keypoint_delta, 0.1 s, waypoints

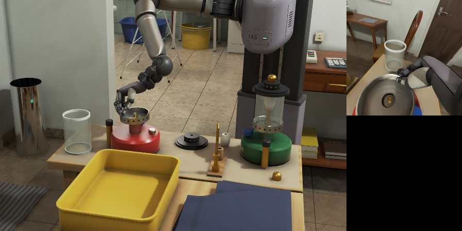R -157 597 1520, -20 79 -58, -94 2 35, 0, tips 13 34 104, 15 42 105, 6 42 104, -8 36 47. Base. Camera 720, 1 37 93, 100 -2 0

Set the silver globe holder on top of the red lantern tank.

R502506500496498500496498500t505523489i502487495m498491495r500499501 B500500500
